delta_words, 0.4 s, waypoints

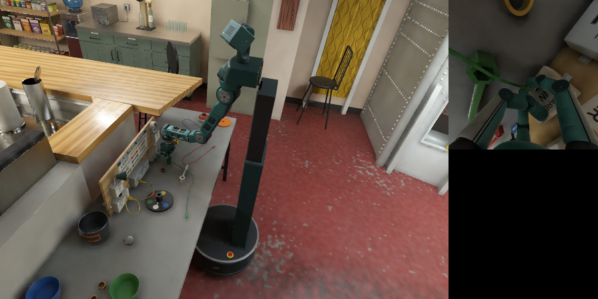R -344 1232 1473, -50 86 10, -85 -51 16, 20, tips 0 29 104, 12 7 148, -11 6 146. Base. Camera 1269, 5 61 79, 100 -8 0

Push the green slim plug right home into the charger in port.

R left 3 up 4 away 1 close 15t500500500i486492492m512493493
